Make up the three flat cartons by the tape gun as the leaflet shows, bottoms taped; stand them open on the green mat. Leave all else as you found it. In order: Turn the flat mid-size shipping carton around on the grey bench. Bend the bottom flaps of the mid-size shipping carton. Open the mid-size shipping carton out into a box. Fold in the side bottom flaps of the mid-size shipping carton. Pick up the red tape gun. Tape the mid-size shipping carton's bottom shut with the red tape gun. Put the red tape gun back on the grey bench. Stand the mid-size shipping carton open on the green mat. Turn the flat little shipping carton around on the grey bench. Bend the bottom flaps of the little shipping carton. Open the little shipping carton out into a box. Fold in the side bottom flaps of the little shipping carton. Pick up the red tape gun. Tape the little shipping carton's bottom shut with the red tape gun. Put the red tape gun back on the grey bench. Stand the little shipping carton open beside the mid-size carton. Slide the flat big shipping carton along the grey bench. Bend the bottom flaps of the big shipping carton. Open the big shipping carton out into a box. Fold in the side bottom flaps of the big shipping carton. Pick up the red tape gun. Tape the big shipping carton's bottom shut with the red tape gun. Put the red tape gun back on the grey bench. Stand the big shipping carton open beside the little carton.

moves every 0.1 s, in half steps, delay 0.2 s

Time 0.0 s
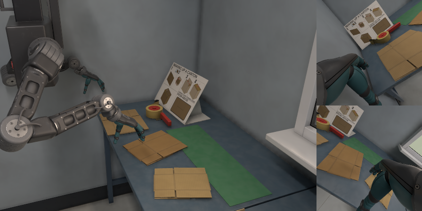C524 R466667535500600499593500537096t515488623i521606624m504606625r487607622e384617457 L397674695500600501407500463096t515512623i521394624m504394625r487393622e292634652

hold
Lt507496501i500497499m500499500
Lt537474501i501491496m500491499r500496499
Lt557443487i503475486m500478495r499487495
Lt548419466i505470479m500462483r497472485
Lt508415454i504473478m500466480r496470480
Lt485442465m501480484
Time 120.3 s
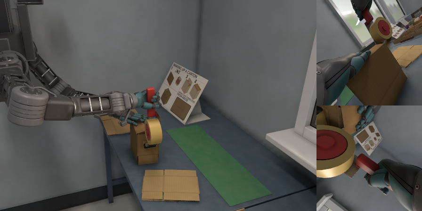C524 R506623537600506499501511599000t534574599i519539577m505536568r491530572e405587445 L469682577544589486415546525030t556397575i526356596m504347603r482356598e358655649

Lt497500502i503505506
Lt497500502i503506506r501501502
Lt497500501
Li503505505
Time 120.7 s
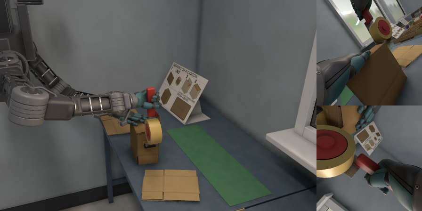C524 R506623537600506498501512599000t534574599i519539577m505536568r491530572e405587446 L469682577544589487415546525030t556397575i526356596m504347602r482356598e358655649

Lt496500501i502505505m499503504r500501501
Lt496499502r500501500
R496496504 Lt499500502r499500500
R496482504507500507500 Lt497500502m499503503r500501501
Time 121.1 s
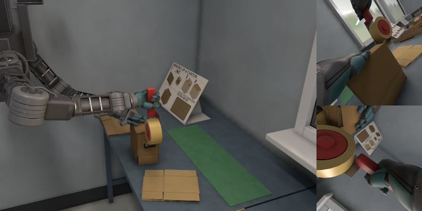C524 R506623537600506498501512599000t534574599i519539577m505536568r491530572e405587446 L469682577544589487415546525030t555396574i527357597m505347602r483355598e358655649

R497468506509498511500 Li502505506r500502502
R497460508 Lt497500502
R495458510
R495458510
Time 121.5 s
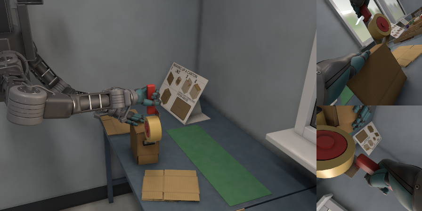C524 R506619537600508499500511599000t534574599i519539577m505536568r491530572e404586445 L469682577544589487415546525030t555396575i527356597m505347602r482355597e358655649

R495460512506502505500 Lt498500501i502505505
R492464517500502502500
R489470527494500499500
R489476535490500499500
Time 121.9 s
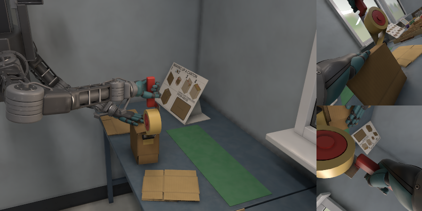C524 R505611538600508499500513599000t534574599i519539577m505536568r491530572e404584444 L469682578544589487415546525029t555396575i527357597m504347602r482355597e358655649

R488482543486500499500
R485492549480502496500m500503497e534474525
R483496555476502494500t493517481m500503498e541472534
R483500559476500494500e543472538
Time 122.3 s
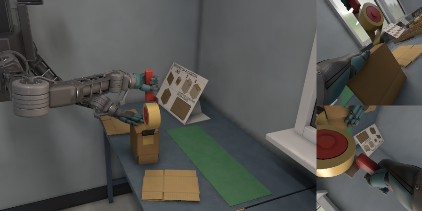C524 R503607545600505499500525597000t534575599i519539577m505536568r491529572e407581447 L469682578544589487415546525029t555396574i527357597m504347602r482355597e358655649

R483504559476500496500i499498492e544472544 Lm499503503
R480508560478500496500m500502497e546472550
R480510562480500496500m500502496e547474559
R480512564480502496500e546474563
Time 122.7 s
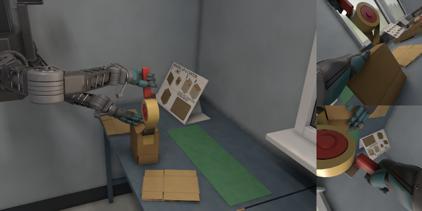C524 R500607557600499498502543590000t534575599i519539577m505537568r491529572e416575455 L469682578544589487415546525029t555396574i527357597m504347602r482355597e358655649

R480512566480502496500e546476568
R479514570484500497500e544480572 Li502504504
R479516572488500499500t492517481e541482576
R477518572490502499500m500502496e537486576
